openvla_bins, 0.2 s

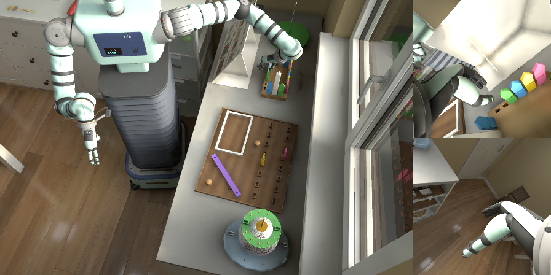R -424 56 1346, 3 52 85, 3 85 -52, 81, tips 13 -10 103, 18 89 104, 3 90 105. L 291 -339 1681, 5 42 90, 97 18 -14, 26, tips 13 -20 105, 17 -58 105, 3 -59 106. Base. Camera 1405, -3 -52 -85

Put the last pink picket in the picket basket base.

128 128 128 128 128 128 255 128 128 128 128 128 128 128 128 128 115 142 114 126 115 102 82 128 128 128 128 128 128 128 128 128 128 128 128
